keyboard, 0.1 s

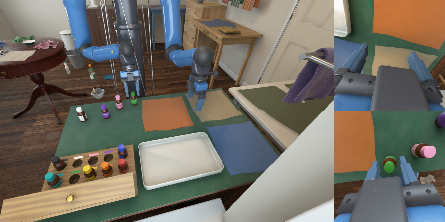R -172 495 684, 8 94 -33, -97 0 -25, 46. L 146 457 580, 0 100 0, -25 0 97, 94. Base. Camera 569, 2 67 74, 100 -3 0

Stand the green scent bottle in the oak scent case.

R> x40
